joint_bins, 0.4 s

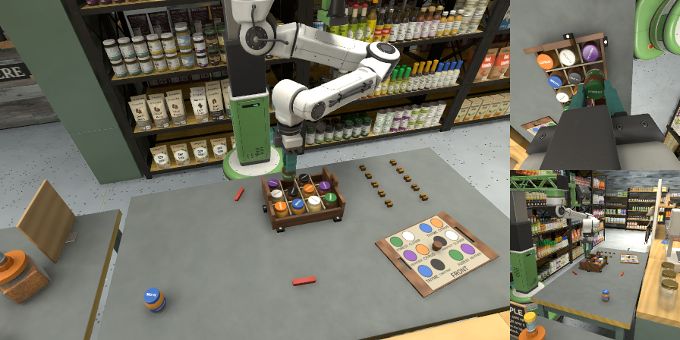R joints -75 77 102 137 -72 -91 27, 584 33 138, 0 0 -100, -100 0 0, 35. Torso joints 507. Base. Camera 1214 -148 689, -75 9 -66, 17 98 -7

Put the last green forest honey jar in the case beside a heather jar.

127 125 134 126 135 130 129 67 128 128 128 128
